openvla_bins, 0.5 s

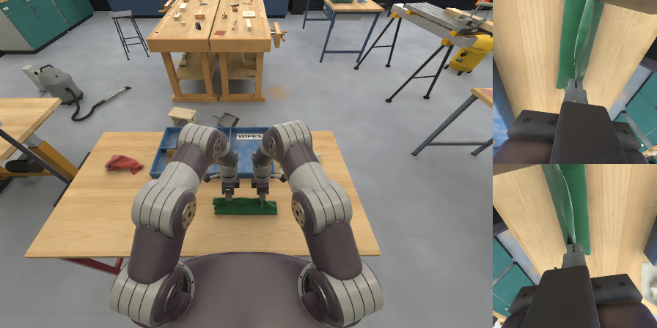R 72 150 876, 6 75 66, -1 -66 75, 2. L -79 151 873, -5 76 65, 0 65 -76, 2. Base. Head 0 52. Camera 1675, 0 -61 -79

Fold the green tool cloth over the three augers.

128 117 162 126 127 129 0 128 117 162 126 128 128 0 128 128 128 128 128
